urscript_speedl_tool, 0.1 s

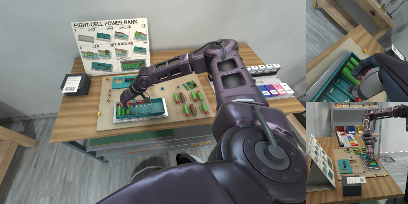R -114 548 332, 6 100 1, -99 6 -13, 19, tips 12 24 104, 20 55 105, 6 56 105, -8 34 52, -18 34 48. Base. Camera 613, 0 84 55, 100 0 0

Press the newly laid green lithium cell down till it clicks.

speedl(in_tool([0.000, -0.005, 0.043, 0.03, -0.01, 0.00]), a=5)
rq_move(194)
set_thumb([0.000, 0.000, 0.000])
set_index([-0.010, 0.005, 0.000])
set_middle([0.000, 0.000, 0.000])
set_ring([0.000, 0.000, 0.010])
set_little([0.000, 0.000, 0.000])
set_base([0.000, 0.000, 0.00])
